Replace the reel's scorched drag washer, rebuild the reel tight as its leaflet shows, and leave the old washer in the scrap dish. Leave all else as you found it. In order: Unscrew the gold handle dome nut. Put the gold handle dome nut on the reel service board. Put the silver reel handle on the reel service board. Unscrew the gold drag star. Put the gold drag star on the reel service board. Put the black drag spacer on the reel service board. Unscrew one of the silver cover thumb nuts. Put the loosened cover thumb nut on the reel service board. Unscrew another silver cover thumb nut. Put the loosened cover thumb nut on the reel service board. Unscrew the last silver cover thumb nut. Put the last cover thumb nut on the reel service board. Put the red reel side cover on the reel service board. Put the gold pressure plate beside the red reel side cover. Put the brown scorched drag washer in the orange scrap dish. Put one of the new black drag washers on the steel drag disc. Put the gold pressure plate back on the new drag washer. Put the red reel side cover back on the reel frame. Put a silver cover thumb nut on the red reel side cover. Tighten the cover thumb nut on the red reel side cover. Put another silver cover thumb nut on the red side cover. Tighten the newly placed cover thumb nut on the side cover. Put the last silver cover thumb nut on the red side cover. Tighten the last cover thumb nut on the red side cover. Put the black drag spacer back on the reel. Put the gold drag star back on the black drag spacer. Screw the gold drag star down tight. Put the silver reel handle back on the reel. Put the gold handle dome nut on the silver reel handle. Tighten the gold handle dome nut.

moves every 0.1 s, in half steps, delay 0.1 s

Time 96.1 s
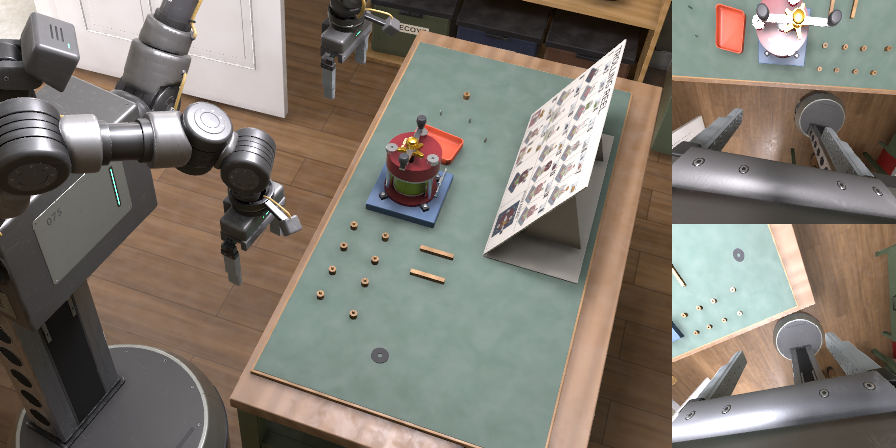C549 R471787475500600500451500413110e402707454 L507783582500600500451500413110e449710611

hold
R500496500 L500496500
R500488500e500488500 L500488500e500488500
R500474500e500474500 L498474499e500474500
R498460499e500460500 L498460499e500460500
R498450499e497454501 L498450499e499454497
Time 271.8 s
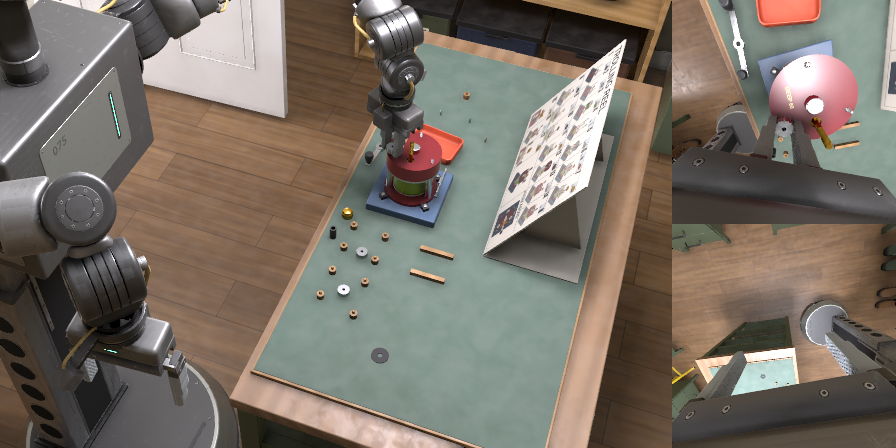C549 R442746389500600500403500526110e379675385 L531820571500600500568500427022e495725613

L500498500500376500500
L500500500500372500500
L500498500500372500500e500510504
L500498500500372500500
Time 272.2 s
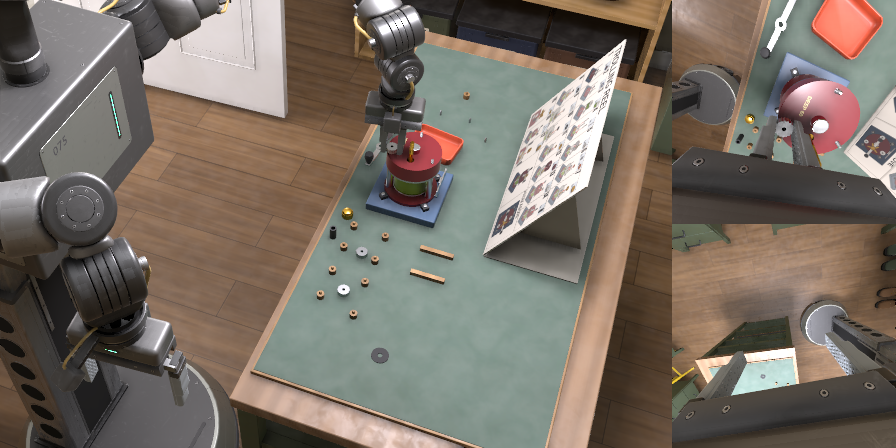C549 R442746389500600500403500526110e379675385 L531820571500600500600500493022e495728615

L500500500500372500500
L500500500500372500500
L500500500498374499500e499502502
L500498500498372499500e498490499
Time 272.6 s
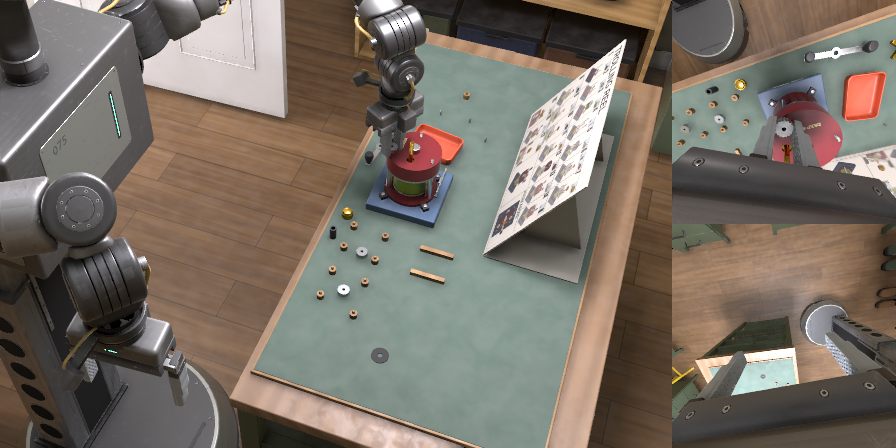C549 R442746389500600500403500526110e379674385 L531820571500600500570500572022e495731615

L500500500500372500500
L500500500499372502500
L500500500499372502500e500496500
L500498500500372500500
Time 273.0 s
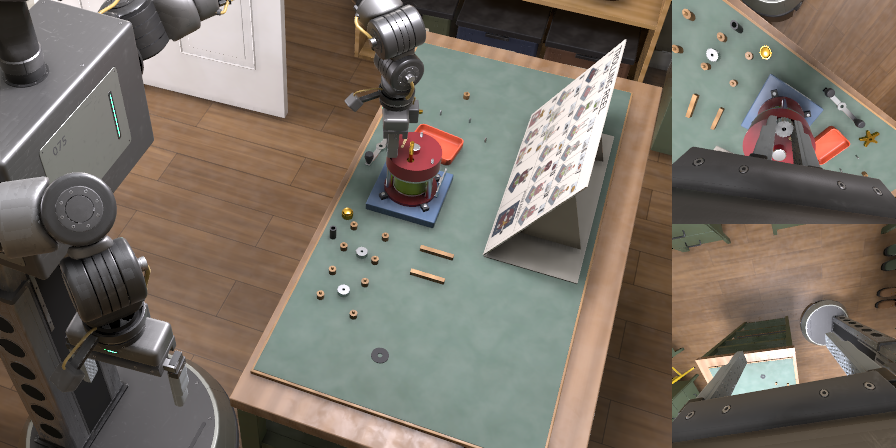C549 R442746389500600500403500526110e379675386 L531820571500600500489500599022e495731616

L500500500500372500500
L500500500500372500500e499502502
L500500500500372500500e499490497
L500500500500372500500
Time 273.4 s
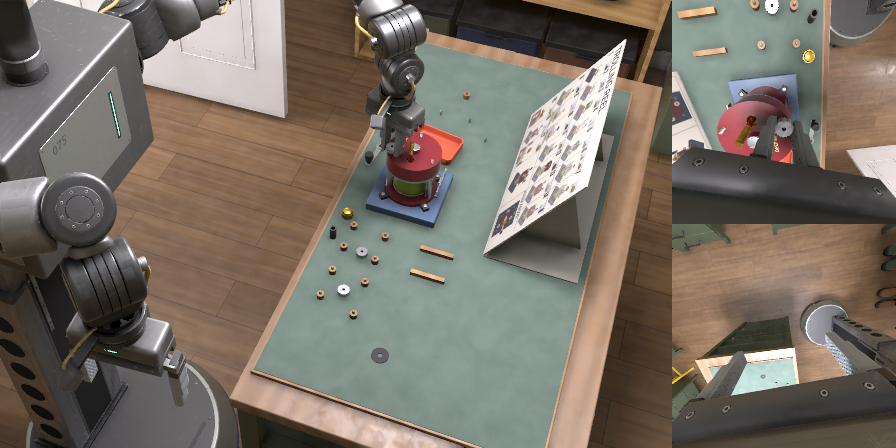C549 R442746389500600500403500526110e379674385 L531820571500600500416500555022e495731616

L500498500500372500500
L500498500500374500500e500496500
L500498500500374500500
L500500500500372500500e501496498
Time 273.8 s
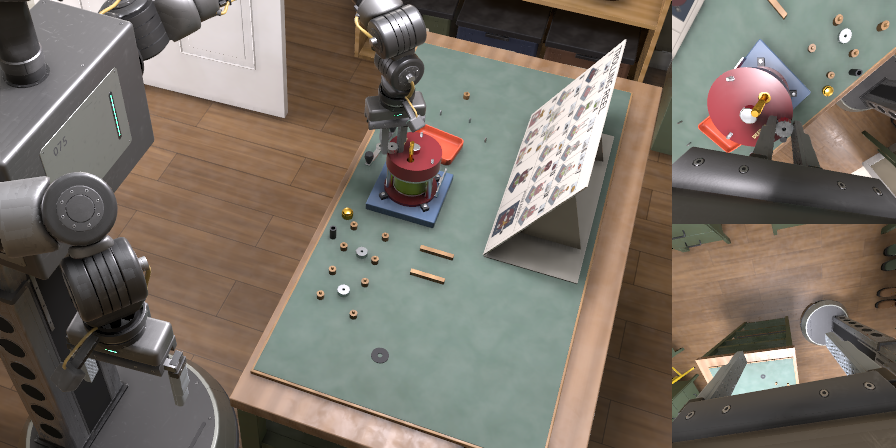C549 R442745389500600500403500526110e379675386 L531820571500600500404500471022e495731616

L500500500500370500500e501498498
L500498500500372500500e499496502
L500498500500372500500e499500502
L500500500500380500511
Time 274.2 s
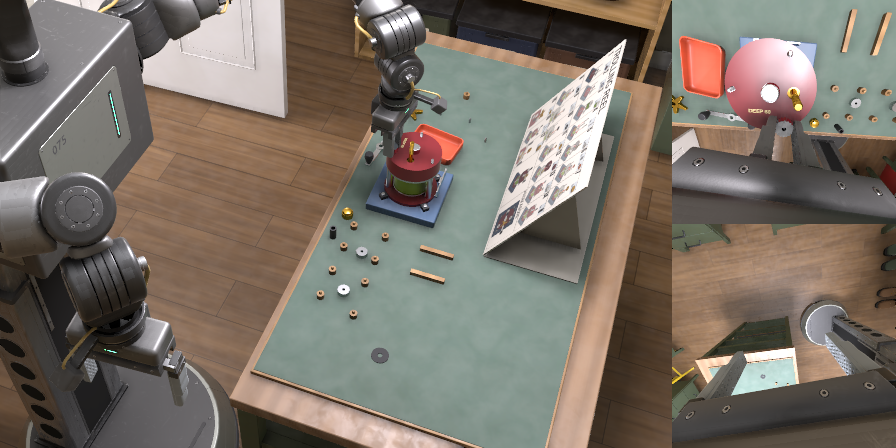C549 R442746389500600500404500526110e379674385 L531820571500600500462500408022e495730615

L500500500500420500500
hold
L500500500500494500500
hold
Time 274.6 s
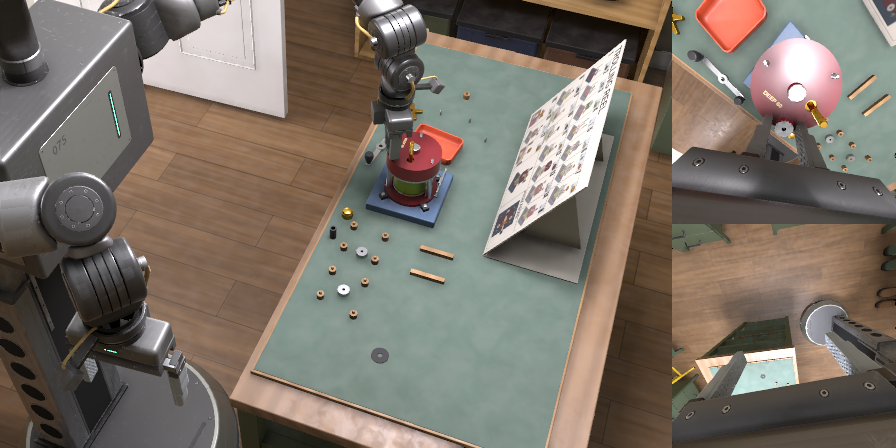C549 R442746389500600500403500526110e379674385 L531820571500600500518500402033e495732616

hold
L497500501500546500500
L497500501500594500500e499486497
L500498500500620500500
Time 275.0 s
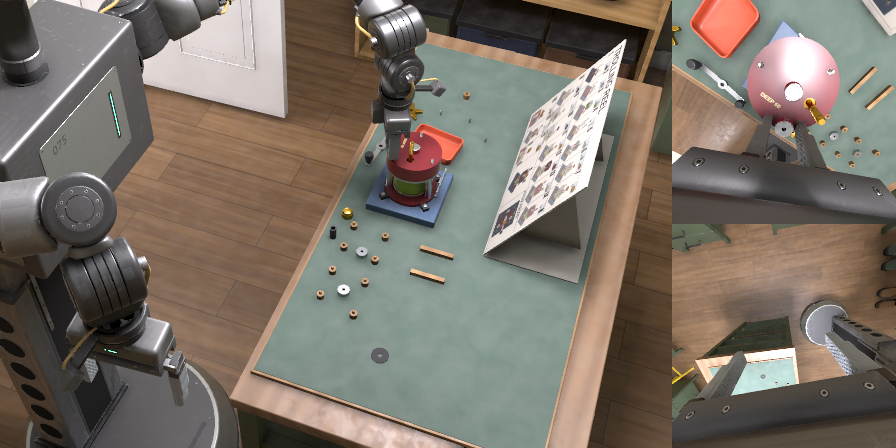C549 R442746389500600500403500526110e379674385 L531820572500600500488500401033e495731616

L501498498500620500500
L500500500500622500500e500486496
L500500500500622500500
L500498500500622500500
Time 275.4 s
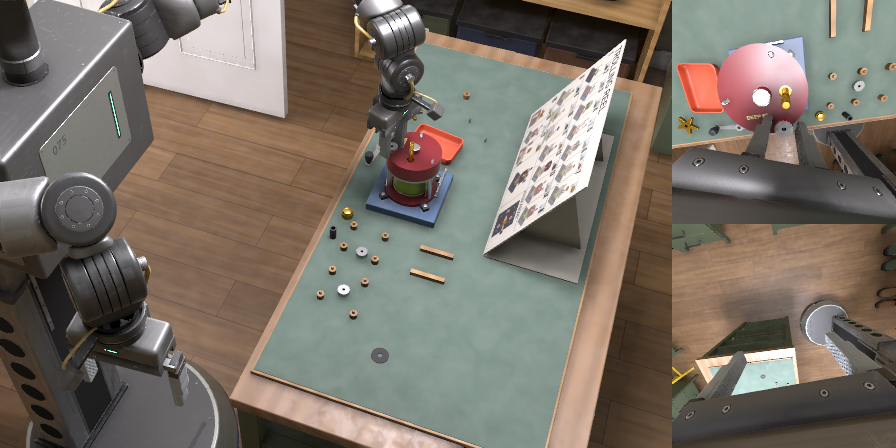C549 R442746389500600500403500526110e379674385 L531820571500600500425500434033e495729615

L498500499500620500500
L500500500500622500500e500486496
L500500500500622500500
L500500500500620500500e500500500
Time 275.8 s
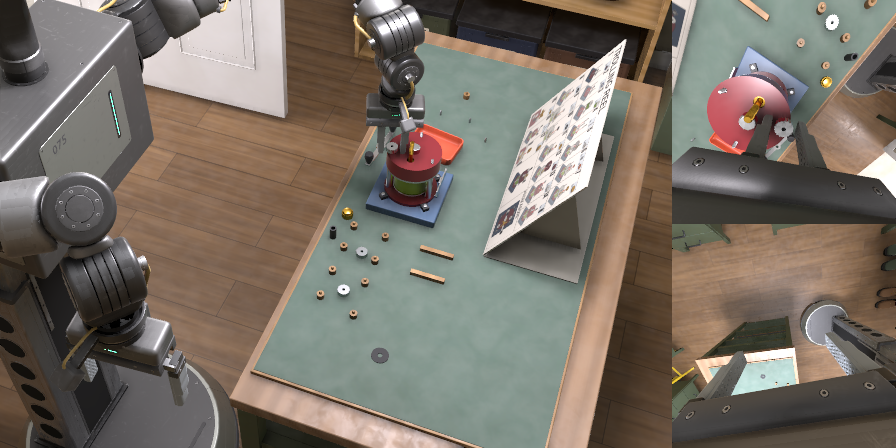C549 R442745389500600500403500526110e379674385 L531820571500600500402500522033e495725614

L500500500500620500500
L499500502500620500500
L500498500498622499500e499500502
L500498500498624499500
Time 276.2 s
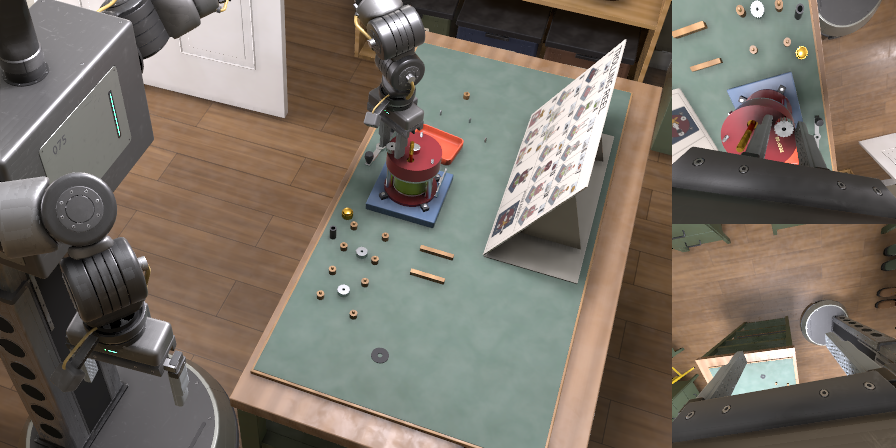C549 R442746389500600500403500526110e379674385 L531820571500600500442500581033e495726614

L500500500501622498500
L500500500501620498500e500502500
L498500499500622500500
L499500502500622500500
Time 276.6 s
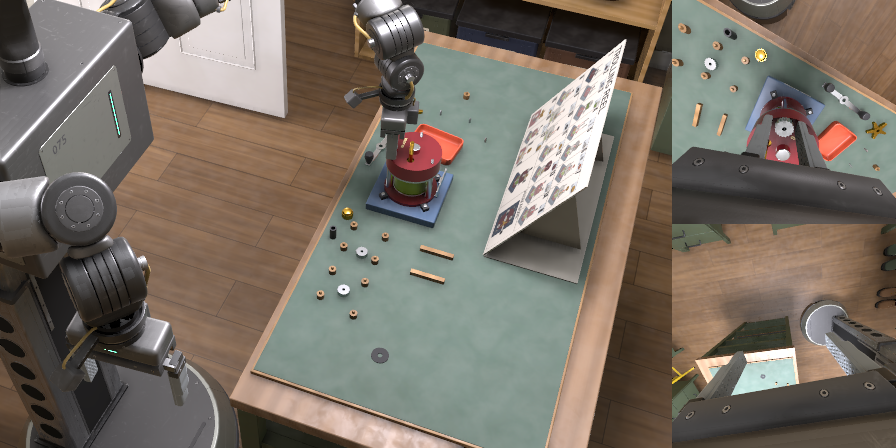C549 R442746389500600500403500526110e379674385 L531820571500600500521500598033e495726614

L500498500500622500500e499500502
L500500500500622500500
L500500500500622500500
L500500500500622500500e499498502
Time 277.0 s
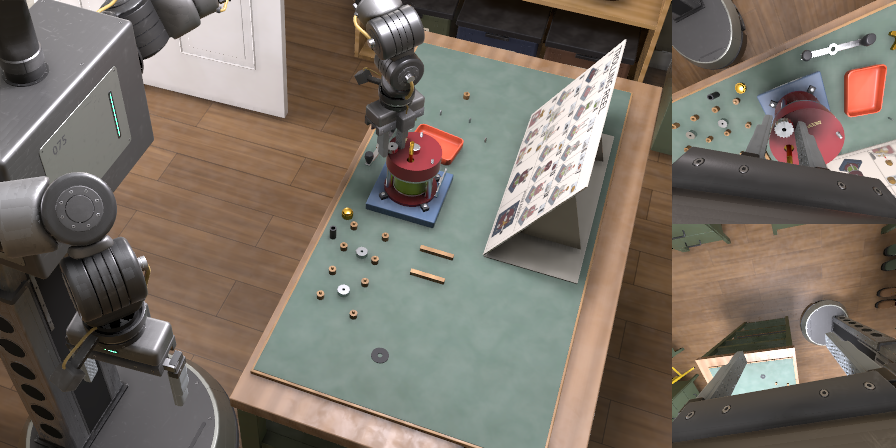C549 R442746389500600500403500526110e379674385 L531820571500600500592500540033e495725614

L498500499500614500480
L499500502500574500500
hold
L499500502500506500500
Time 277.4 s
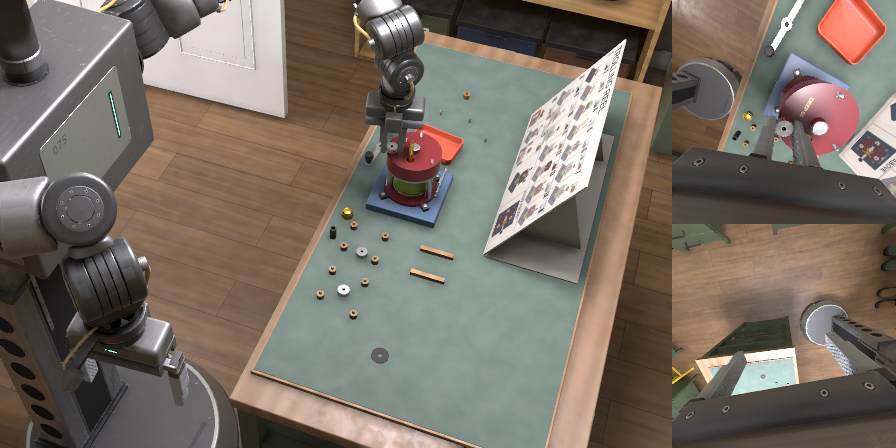C549 R442746389500600500403500526110e379674385 L531820571500600500599500487022e495725614

hold
hold
L499496502500452500500
L499494502500406500500
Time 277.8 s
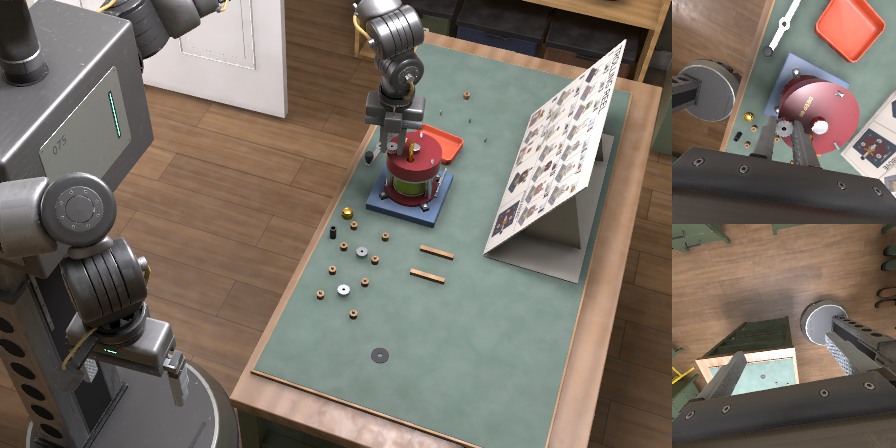C549 R442746389500600500403500526110e379674385 L531820571500600500599500488022e495725614

L499494502500380500500
L499494502500380500500
L499494502500378500500
L497494501500378500500
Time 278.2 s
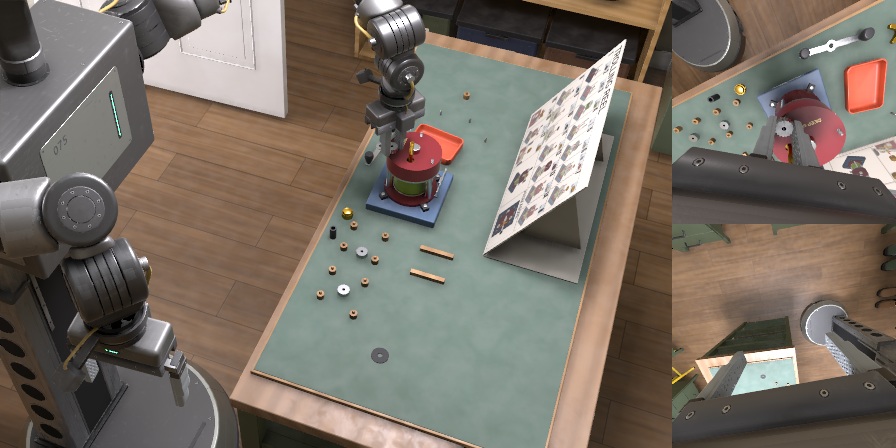C549 R442746389500600500404500526110e379674385 L531820571500600500571500571022e495729615

L497494501500378500500
L497494501499378502500e500502500
L497494501499378502500e499488497
L497494501500378500500
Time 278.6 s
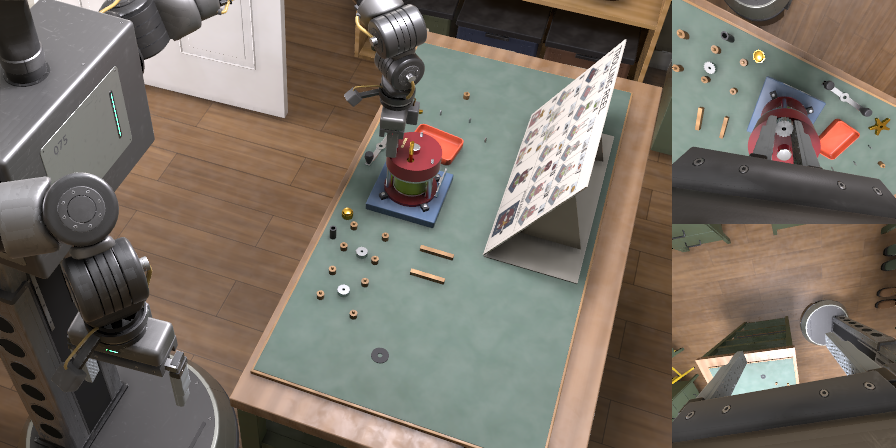C549 R442746389500600500403500526110e379674385 L531820571500600500495500600022e495730616

L498494499500376500500
L498494499500376500500e500498500
L498494499500378500500e500486496
L498494499500378500500
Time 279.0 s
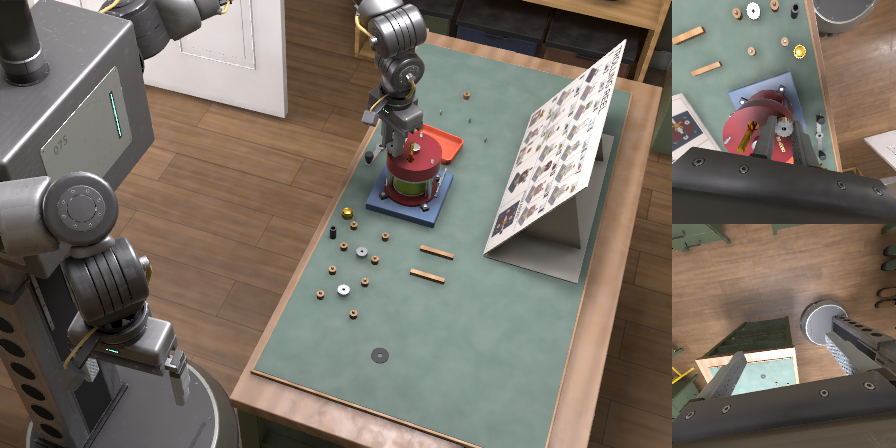C549 R443745389500600500403500526110e379674385 L531820572500600500429500571022e495731616

L498494499500380500500
L498494499500378500500e500496500
L498494499500378500500
L498494499500378500500e500496500
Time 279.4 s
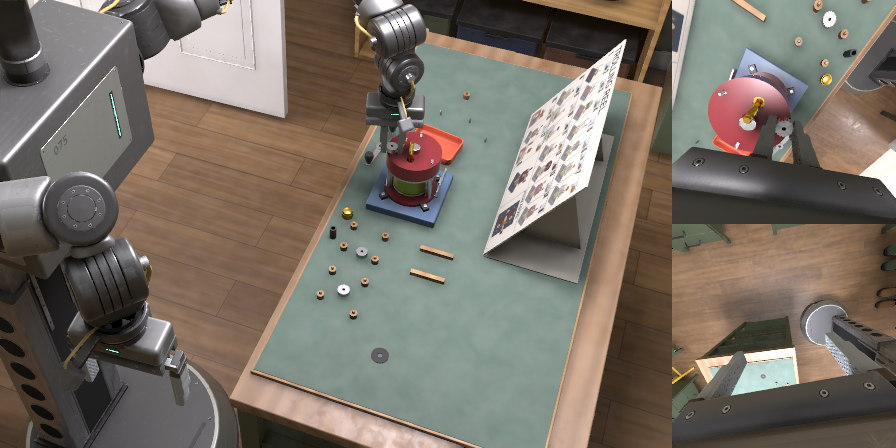C549 R443745389500600500403500526110e379674385 L531820572500600500400500495022e495730616

L498494499500378500500
L500494500500380500500e499490497
L497496501500378500500
L500500500500378500500
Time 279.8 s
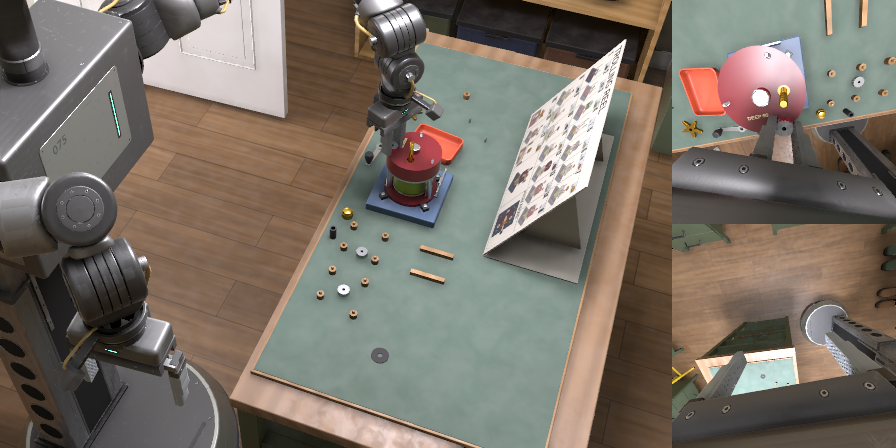C549 R442746389500600500403500526110e379675385 L531819571500600500445500417022e495730615

L500502500497378501500e499512506
L500502500499386502500
L499500502500424500500
L498500499500466500500
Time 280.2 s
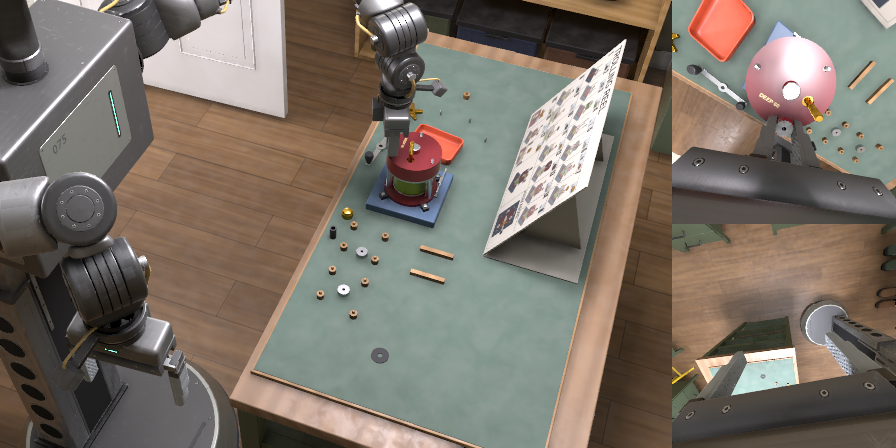C549 R442746389500600500404500526110e379674385 L531819571500600500511500401022e495731616

hold
L500498500
hold
L500488500500502500500e498486499
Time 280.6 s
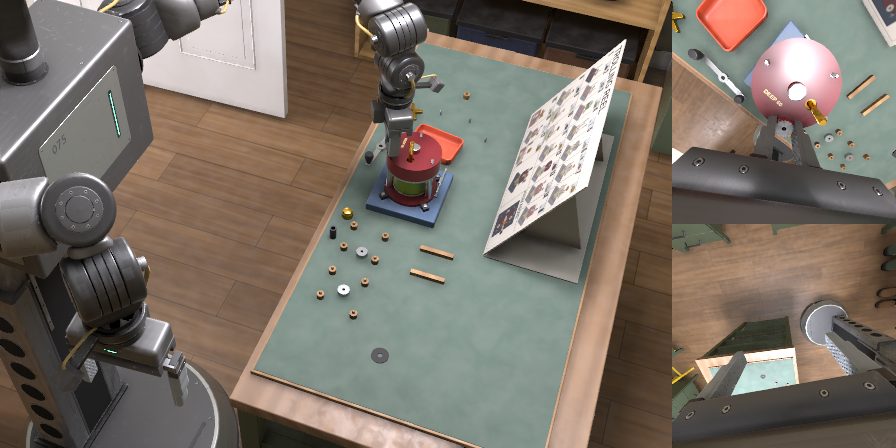C549 R442746389500600500403500526110e379674385 L531819571500600500518500402022e495732616

L499468497500506500500e495464496
L491448482500512500500e496454489
L481442457500520500500e502454477
L469456427500526500500e511454459
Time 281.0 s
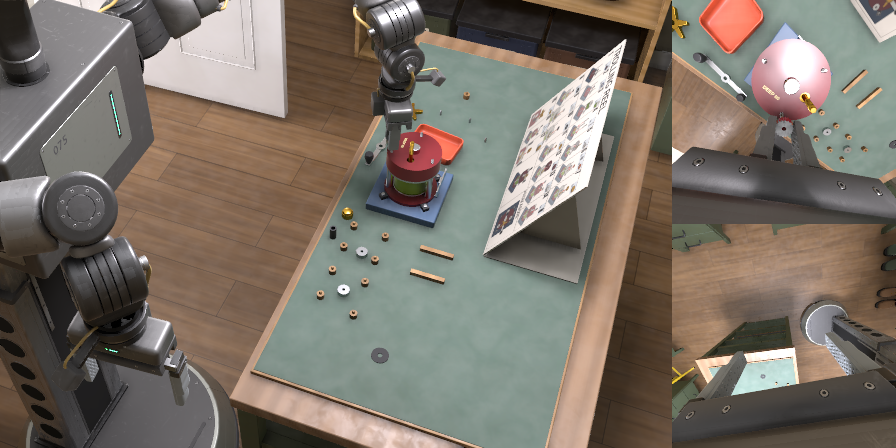C549 R442745389500600500403500526110e379674385 L530811568500600499510499401022e494724614

L459482400500532500500e522464435
L455506385500534500500e529482421
L453526382500534500500e534500412
L453536386500534500500e533510409
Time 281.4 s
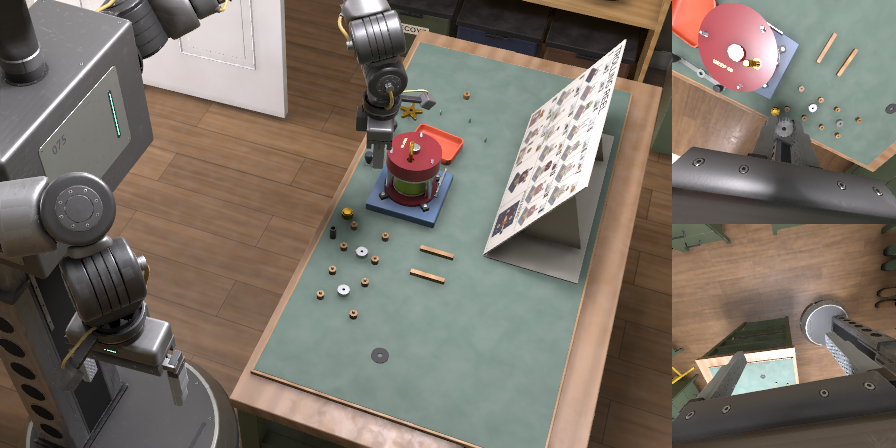C549 R442746389500600500403500526110e379674385 L522810550500600500491500400022e498720604

L454544389500534500500e532518402
L455548392499534502500e529534403
L456552394499534502500
L457558395498534499500
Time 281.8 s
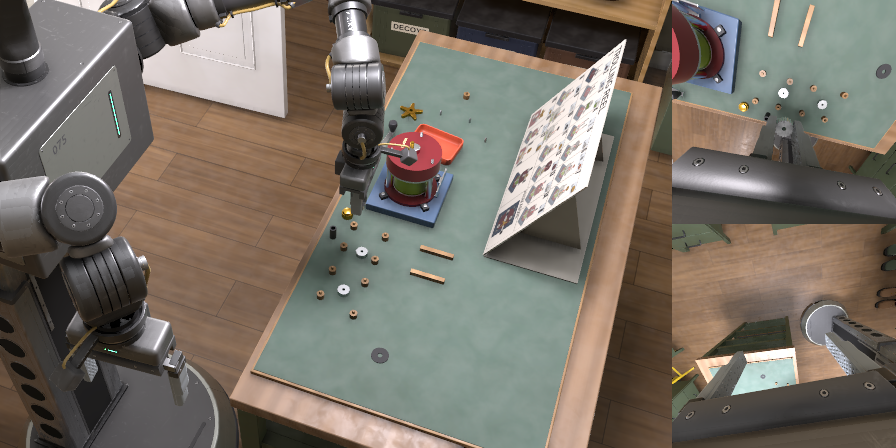C549 R442745389500600500403500526110e379674385 L513819527500600500467500405022e504723584

L458562398498534499500
L458566398498534499500
L460570403500534500500e497546392
L462576408498534499500e491550398
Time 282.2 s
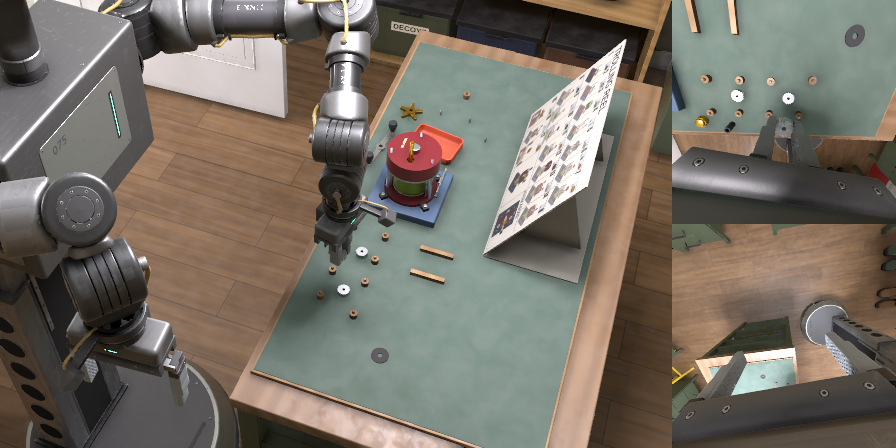C549 R442746389500600500403500526110e379674385 L505831507500600500446500416022e507733564

L467582417498534499500e484556404
L473580436498528499500
L482572463500520500500
L494552484498512499500
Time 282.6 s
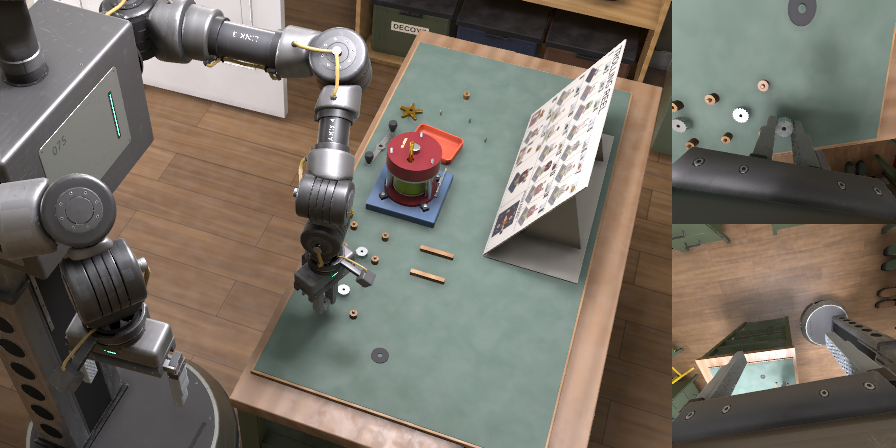C549 R442746389500600500403500526110e379674385 L498847492500600500430500429022e504743544

L499532497
L500516500
L500506500500500500500
L500502500500500500511
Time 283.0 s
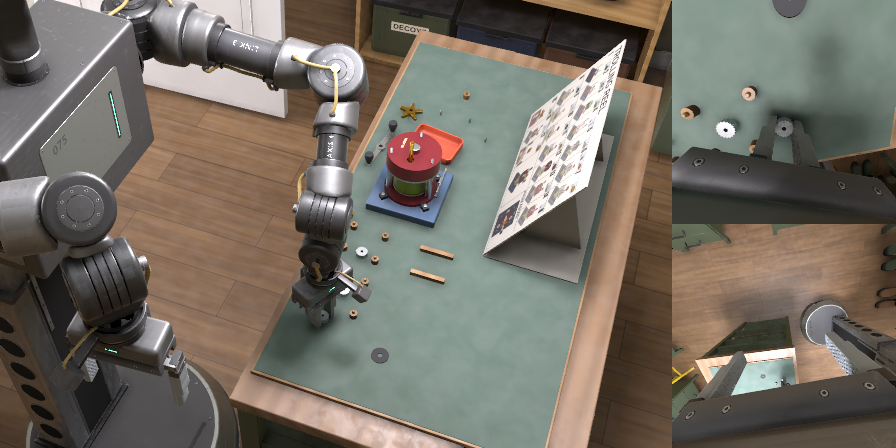C549 R442745389500600500403500526110e379674385 L498854491500600499427499432022e503750541

hold
hold
hold
hold
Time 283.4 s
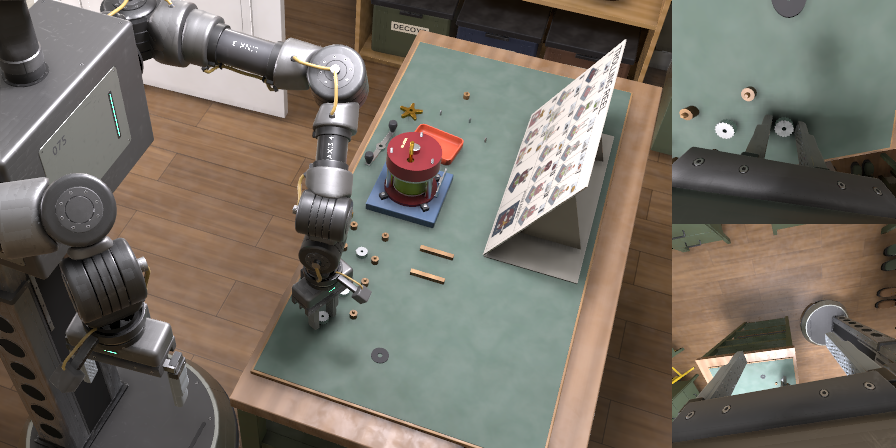C549 R442746389500600500403500526110e379674385 L498854491500600499427499432033e503750541

hold
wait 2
L500476500
L501450503500502500500
L509426518500512500500
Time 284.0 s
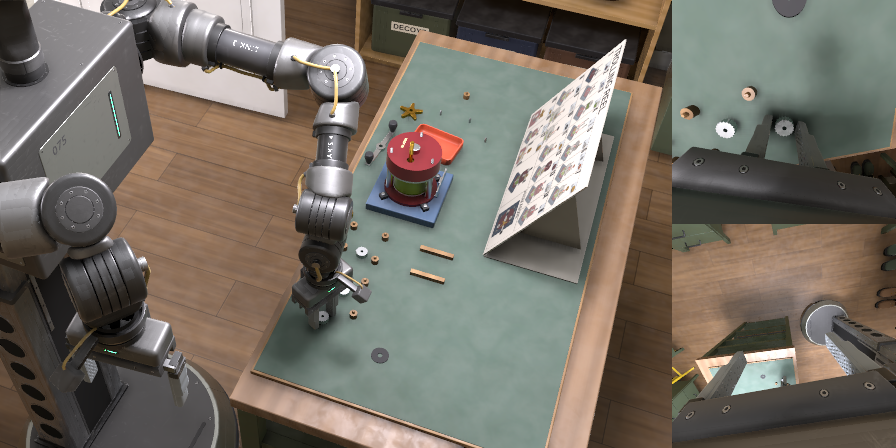C549 R442746389500600500403500526110e379674385 L498853491500600499427499432033e503749542

L520418541502522501500e511426545
L535414566500530500500e511418570
L547420587500534500500
L554428599500538500500
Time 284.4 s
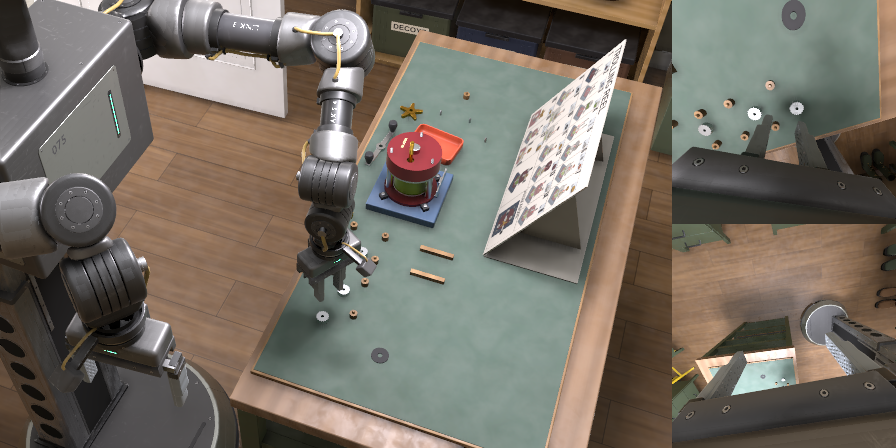C549 R442746389500600500403500526110e379675385 L503835500500600499417500444033e506732555

L559432604502538501500
L558440606502538501500e492446599
L557444607502536501500e486450598
L558446606500536500500
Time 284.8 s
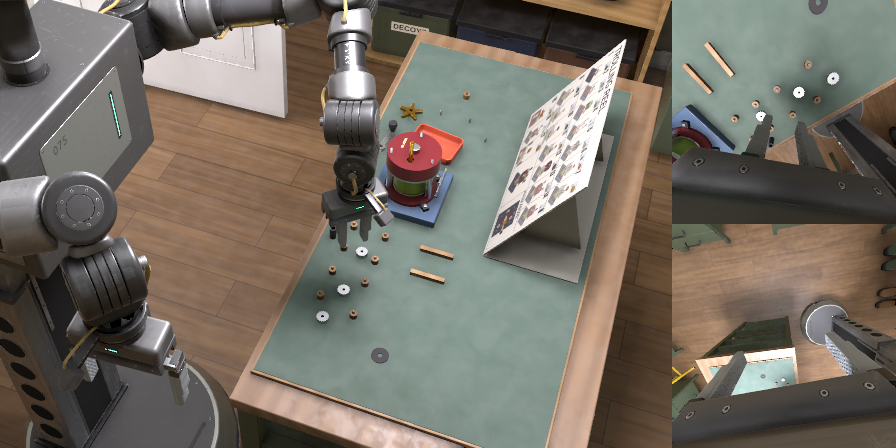C549 R442745389500600500403500526110e379674385 L513823518500600500406500465033e505724571

L559448608501538498500e481478600
L561452612501538498500e478486592
L562454615500538500500
L561460614502538501500
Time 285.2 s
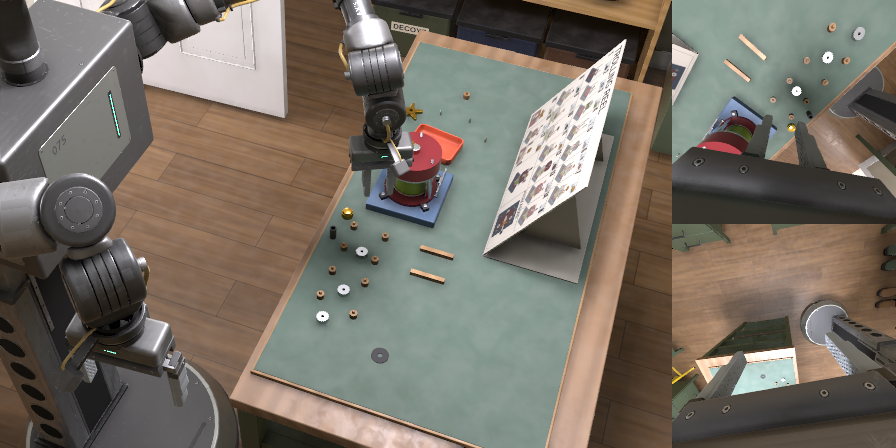C549 R442746389500600500404500526110e379674385 L525812539500600499401500490033e501718591

L562462610500536500500
L557472603501528498500
L552482594501518498500e484490532
L539498572503510499500e491496518
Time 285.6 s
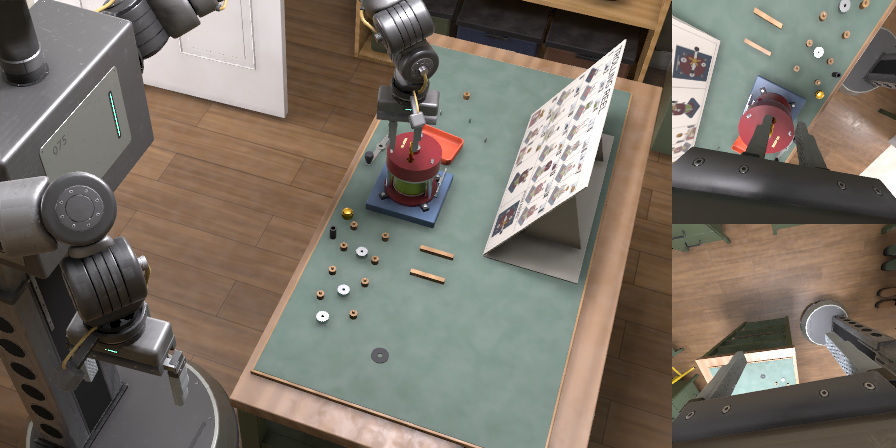C549 R442746389500600500403500526110e379674385 L538805564500600499401500515033e496715605

L525508545e499510511
L512512521
hold
hold
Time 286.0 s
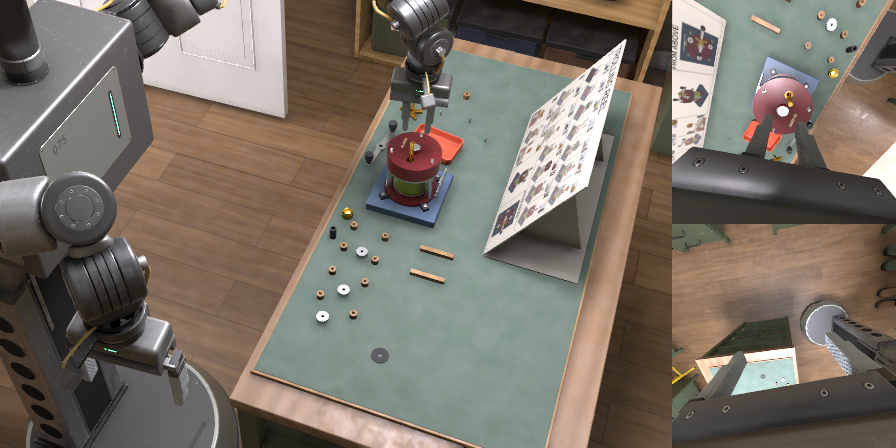C549 R442746389500600500403500526110e379674385 L543806572500600500402500518033e496716607

hold
hold
L500520500
L500542500e507530503
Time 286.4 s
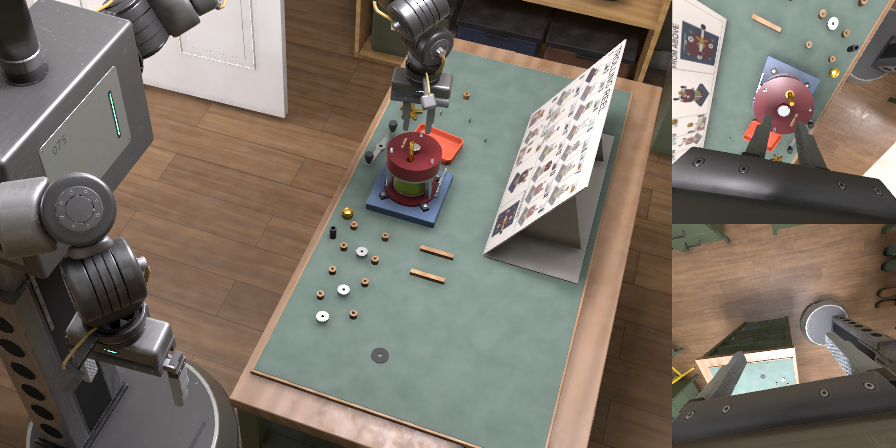C549 R442746389500600500403500526110e379674385 L543806572500600500402500517033e496716607

L500560500e511548505
L501562498
L500550500
L498534499
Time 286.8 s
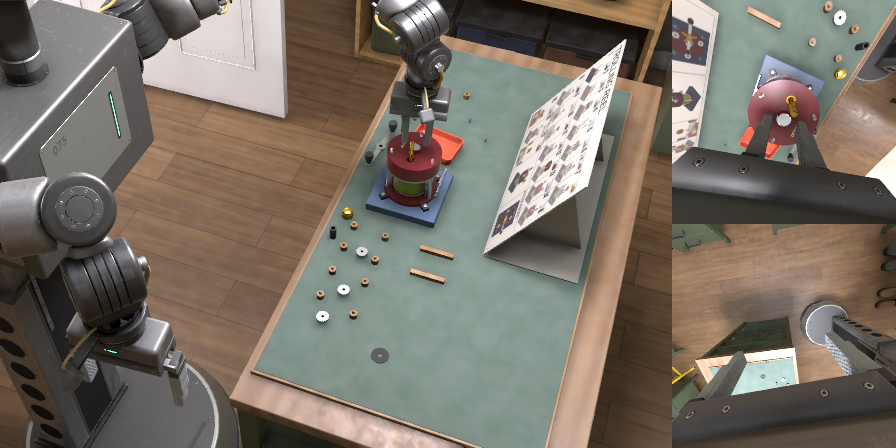C549 R442746389500600500403500526110e379675385 L543816572500600500402500517033e498724607

L498516499
hold
hold
L500500500500500500479
